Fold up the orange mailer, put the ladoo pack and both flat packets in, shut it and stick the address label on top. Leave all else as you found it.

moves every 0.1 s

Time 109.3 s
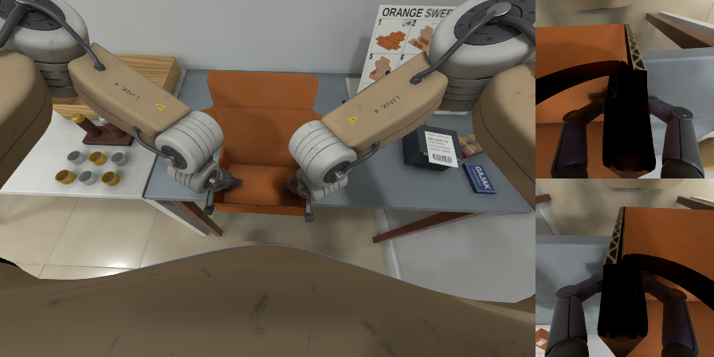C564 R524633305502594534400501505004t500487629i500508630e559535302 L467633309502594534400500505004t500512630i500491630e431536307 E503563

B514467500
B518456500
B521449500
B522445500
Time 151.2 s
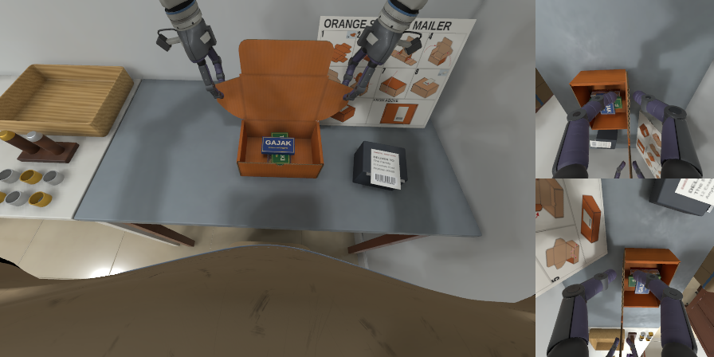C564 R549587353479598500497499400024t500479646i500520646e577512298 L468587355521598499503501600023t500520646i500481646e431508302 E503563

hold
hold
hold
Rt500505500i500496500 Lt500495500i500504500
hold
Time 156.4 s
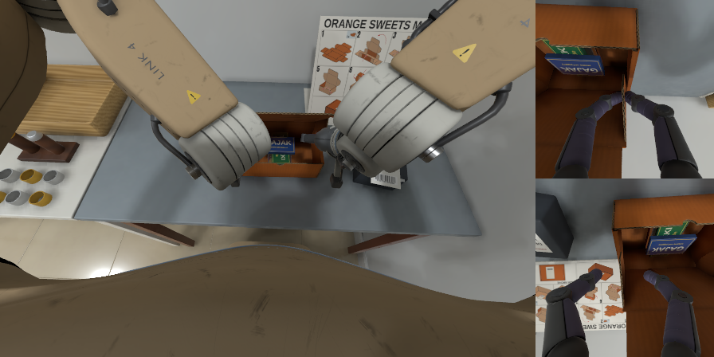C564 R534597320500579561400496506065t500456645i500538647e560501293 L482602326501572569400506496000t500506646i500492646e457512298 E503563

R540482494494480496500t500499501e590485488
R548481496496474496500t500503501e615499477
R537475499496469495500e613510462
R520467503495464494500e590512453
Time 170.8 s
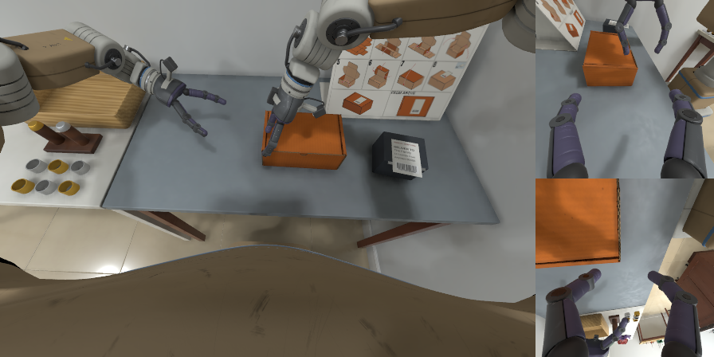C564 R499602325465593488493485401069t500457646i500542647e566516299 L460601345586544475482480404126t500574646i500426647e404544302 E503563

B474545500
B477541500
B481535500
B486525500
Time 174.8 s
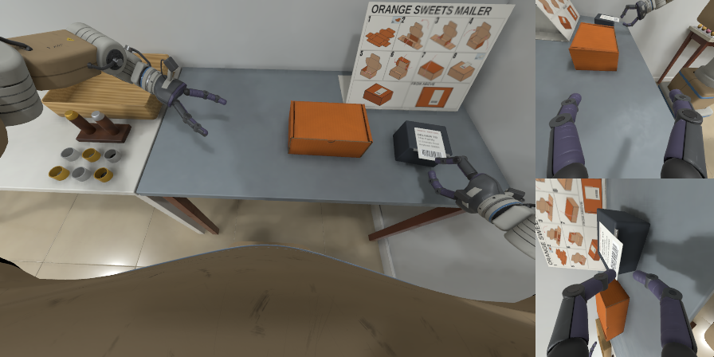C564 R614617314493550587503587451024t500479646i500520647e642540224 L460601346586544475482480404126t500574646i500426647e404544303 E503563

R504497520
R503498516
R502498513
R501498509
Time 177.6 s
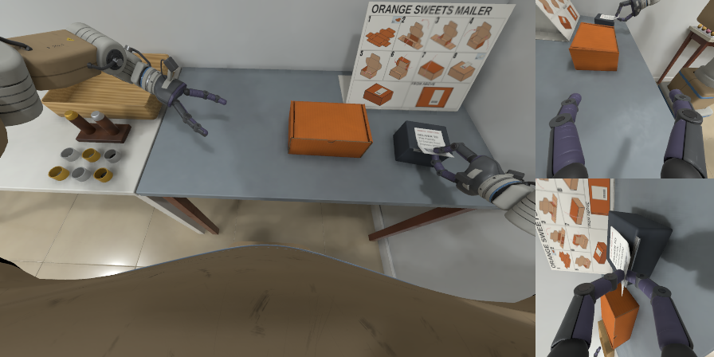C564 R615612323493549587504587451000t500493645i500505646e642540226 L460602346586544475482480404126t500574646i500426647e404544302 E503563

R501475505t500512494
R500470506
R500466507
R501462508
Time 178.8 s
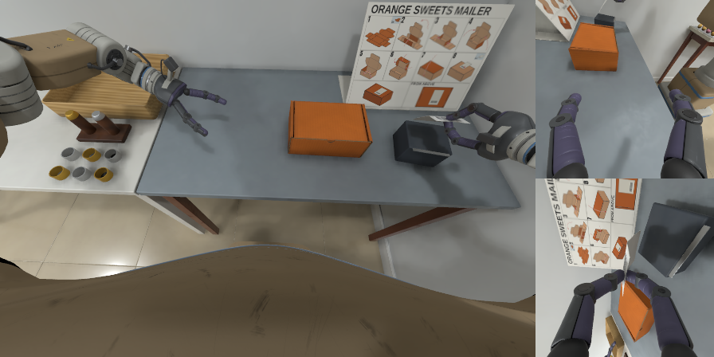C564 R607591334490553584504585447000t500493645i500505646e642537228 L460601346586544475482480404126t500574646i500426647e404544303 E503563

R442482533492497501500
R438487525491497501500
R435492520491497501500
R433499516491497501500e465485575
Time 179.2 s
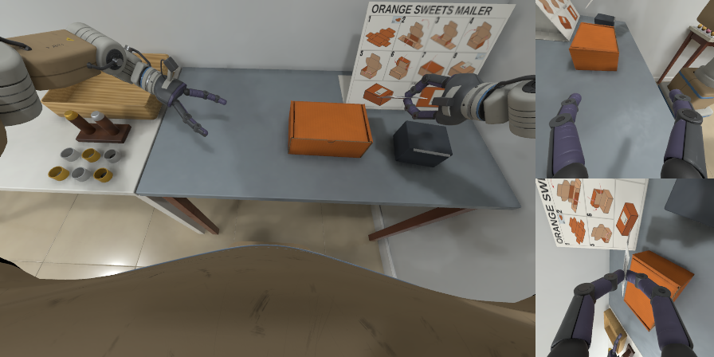C564 R582586346485563576506578437000t500493645i500505646e636535259 L460602346586544475482480404126t500574646i500426647e404544302 E503563

R433504513491497501500e458484570
R433509511491497501500
R437514508491497501500
R461516503495498501500
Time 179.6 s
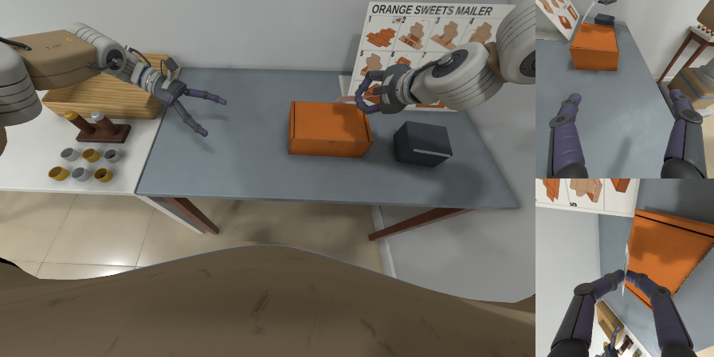C564 R554590351482572567508569428000t500493645i500505646e617530284 L461602345586544475482480404126t500574646i500426647e404544302 E503563

R486516498498499501500
R499515493495500501500
R501513490490500501500
R499514490485500502500
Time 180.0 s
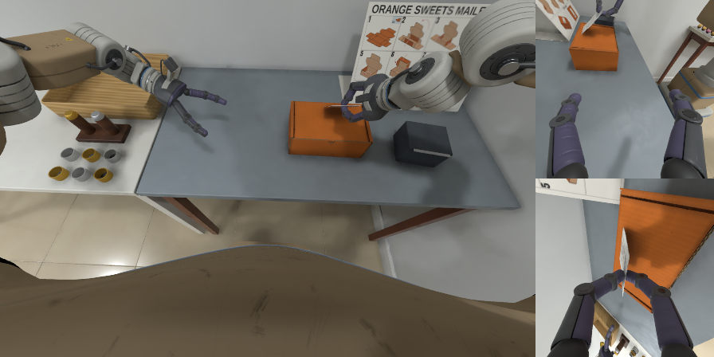C564 R550598349480577560507562422000t500493645i500505646e614532287 L460602345586544475482480404126t500574646i500426647e404544302 E503563

R499516492481500502500
R500516495478499502500
R500515498477499502500
R501512500479500502500
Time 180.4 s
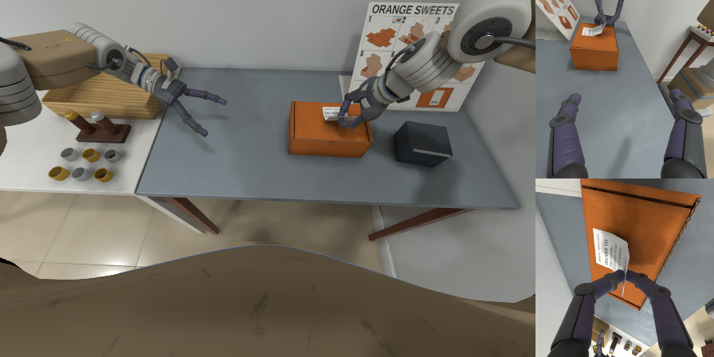C564 R550605346478591534506536407000t500493645i500505646e608532291 L460602345586544475482480404126t500574646i500426647e404544302 E503563

R500509500482500502500
R500503499489500501500
hold
hold
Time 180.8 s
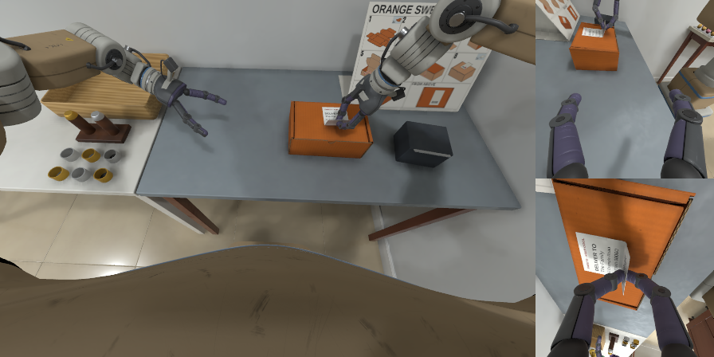C564 R550608346476596517506519402000t500493645i500505646e603532294 L461602345586544475482480404126t500574646i500426647e404544302 E503563

hold
hold
hold
R501499499
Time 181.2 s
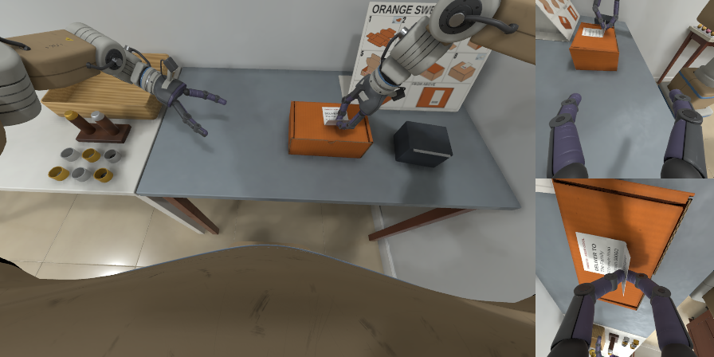C564 R550608346476596518506520402000t500493645i500505646e603532294 L460602345586544475482480404126t500574646i500426647e404544302 E503563

R502499498
hold
hold
hold
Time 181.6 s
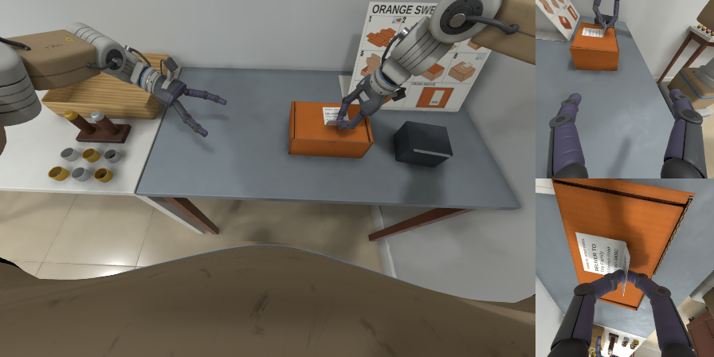C564 R551608346476596518506520402000t500493645i500505646e603532294 L460602345586544475482480404126t500574646i500426647e404544302 E503563

R501500500494500501500t500506497i500491496
R501501501488500502500t500499500i500499500
R501502503487500502500t500498500i500502500e469493513
R501504505489500502500t500496500i500504500
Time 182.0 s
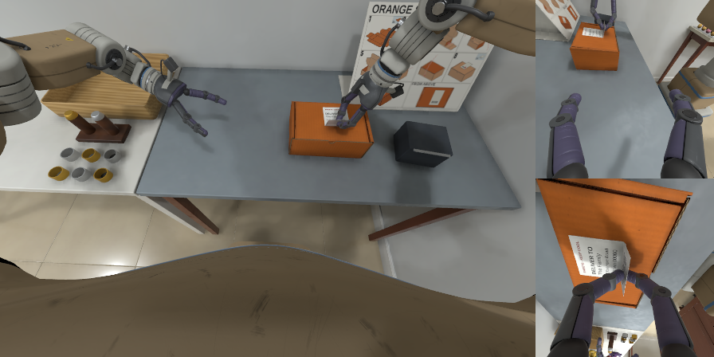C564 R551609347474596505506506400000t500491646i500505646e596530297 L461602345586544475482480404126t500574646i500426647e404544302 E503563

R502506506490500503500t500490500i500513500
R502507504490500504500t500477500i500529501e459502512
R503508500491500503500t500474500i500541501
R503505499494500502500t500482500i500540500
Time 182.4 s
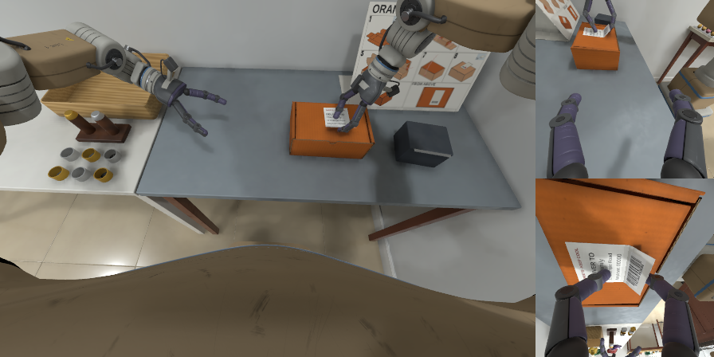C564 R551611349469594490506491401042t500471645i500530646e581530301 L461602345586544475482480404126t500574646i500426647e404544302 E503563

R501501497496500501500i500529497
R501501495497500500500t500489502i500523497
Rt500488502i500504500
R501502495t500501501i500489502
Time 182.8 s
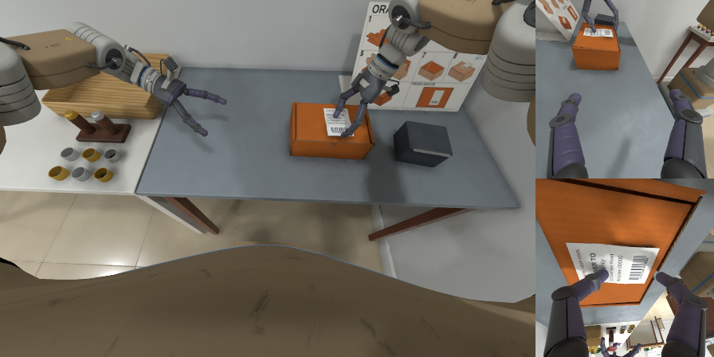C564 R552611349468594487506488401067t500468645i500552644e575532302 L461601346586544475482480404126t500574646i500426647e404544302 E503563

Rt500504500i500483502
Ri500486501
R501501494i500492501
R501499492499500500500t500491501i500498501
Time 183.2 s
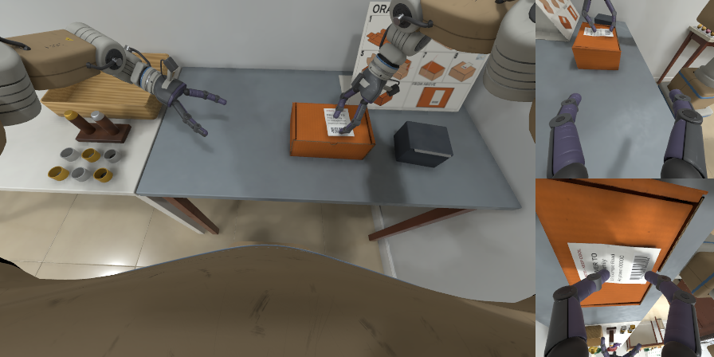C564 R552611349468594487506488401051t500469645i500537646e576531302 L461602345586544475482480404126t500574646i500426647e404544302 E503563

R501497491t500490502i500500501
R501494491t500490501e508494499
R501487490501500500500t500493501e517489497
R501482490503500500500t500499500e523486494
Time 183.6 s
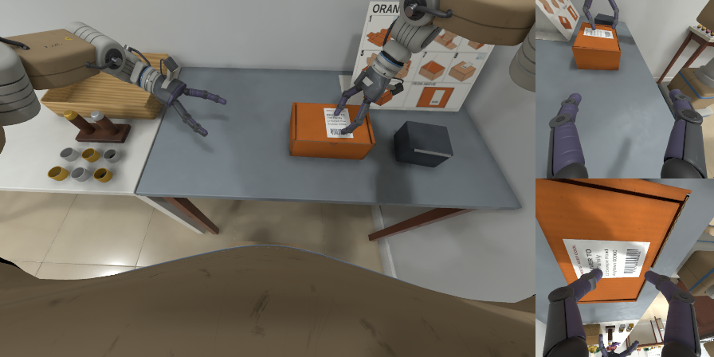C564 R552607346468594488506489401062t500458647i500537647e581528301 L461601345586544475482480404126t500574646i500426647e404544302 E503563

R502487500509500499500t500503500
R502495511515500498500
R501499510512501499500
hold
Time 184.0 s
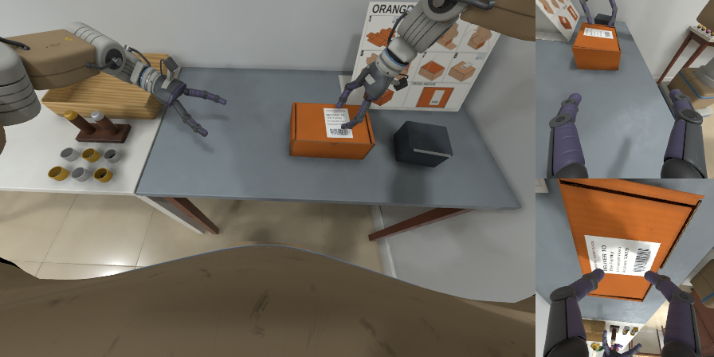C564 R552605350470595502505504400059t500461646i500537647e593526298 L460601345586544475482480404126t500574646i500426647e404544302 E503563

R500498499t500501500
hold
R500500499
R502506501
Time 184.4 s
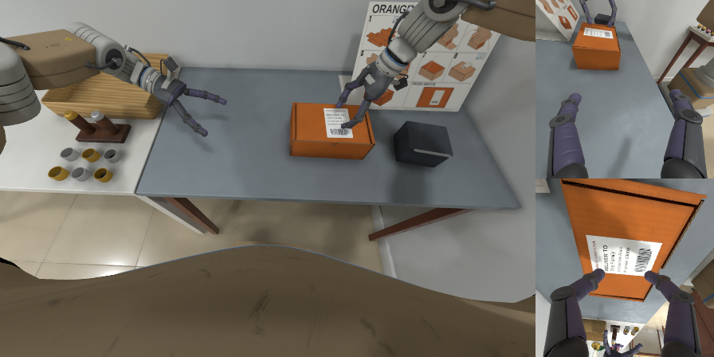C564 R552606351470595503505504400058t500462646i500537647e593526298 L461602345586544475482480404126t500574646i500426647e404544302 E503563

R504512502
R503512501
R502510500
R501508498
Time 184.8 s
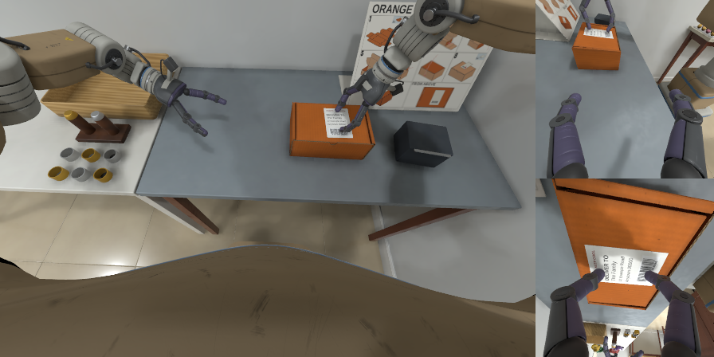C564 R553611352470595502505504400058t500462646i500537647e591529298 L461602345586544475482480404126t500574646i500426647e404544302 E503563

R500506498
R500504498
R500505498
hold
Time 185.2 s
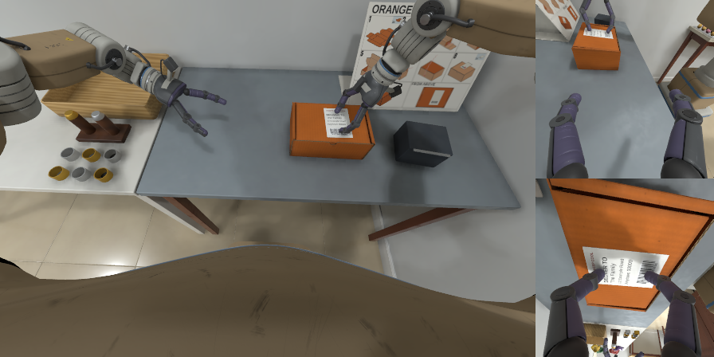C564 R553612352469595502505504400058t500462646i500537646e591530299 L460602346586544475482480404126t500574646i500426647e404544302 E503563

hold
hold
R501498499t500494499i500506501
R501492498t500493499i500507501
R500485498t500495499i500507501
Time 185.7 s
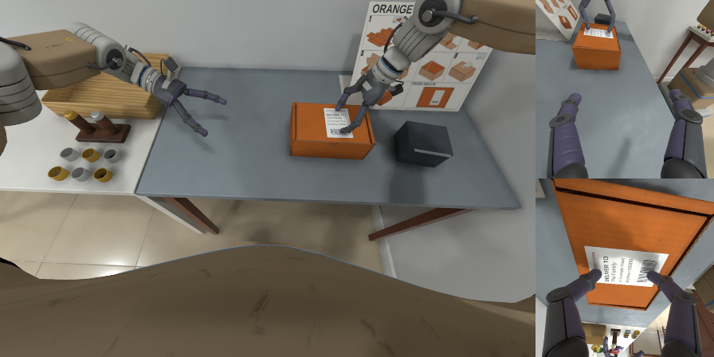C564 R553610352470595502505504400069t500457646i500542647e591529298 L461602345586544475482480404126t500574646i500426647e404544302 E503563

R501481497t500499500i500502500
R505480496t500501501i500499500
R511480496
R518480495
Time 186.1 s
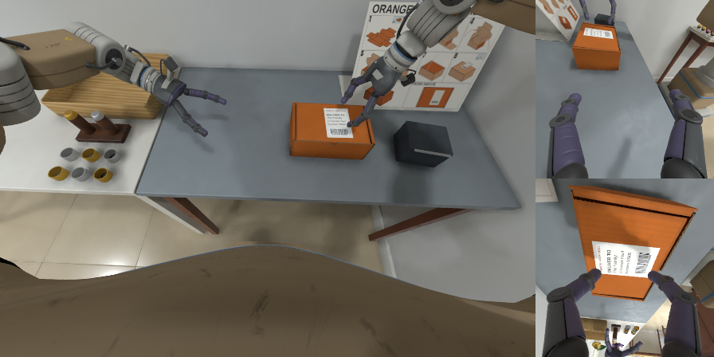C564 R557602351470595503505505400069t500457646i500543647e594525297 L461601345586544475482480404126t500574646i500426647e404544302 E503563

R525479494
R532478493
R538477491
R544475491e512481489
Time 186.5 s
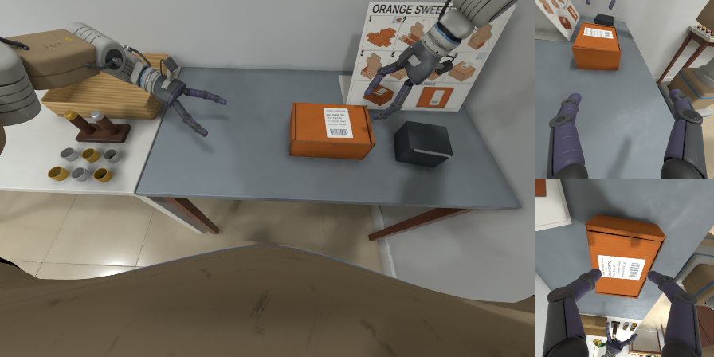C564 R571593349469595503505505400068t500457646i500542647e601519293 L460601345586544475482480404126t500574646i500426647e404544302 E503563

R542478491
R527485493
hold
R500499498
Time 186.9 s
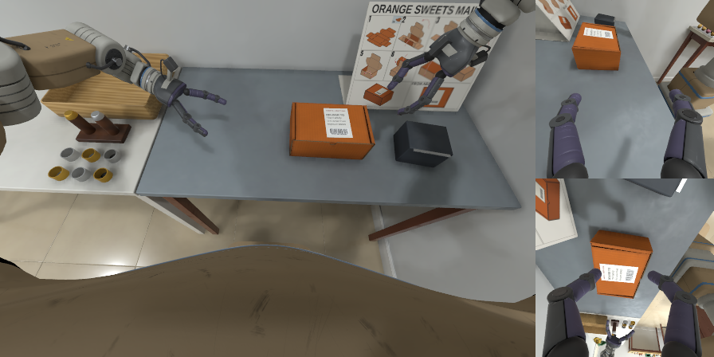C564 R581588348469595503505505400068t500457646i500542647e604514290 L460601345586544475482480404126t500574646i500426647e404544302 E503563

hold
hold
hold
hold
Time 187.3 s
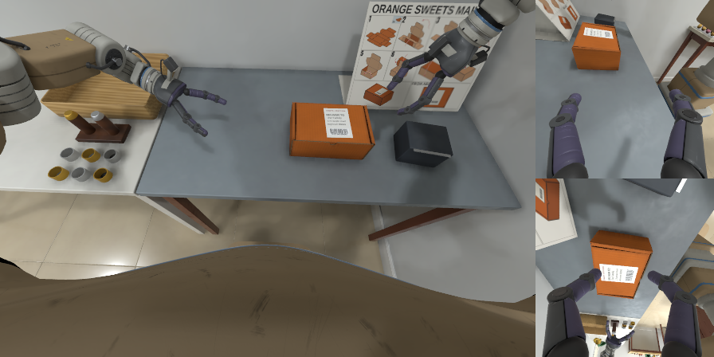C564 R581588348469595503505504400068t500457646i500542647e604514290 L460602345586544475482480404126t500574646i500426647e404544302 E503563

hold
hold
hold
hold
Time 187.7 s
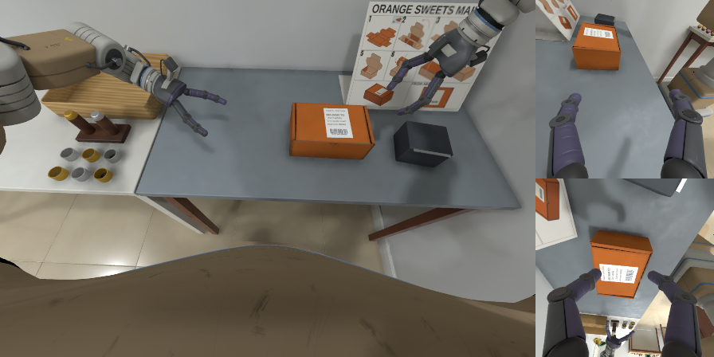C564 R581588348470595503505504400068t500457646i500542647e604514290 L460601345586544475482480404126t500574646i500426647e404544302 E503563

done
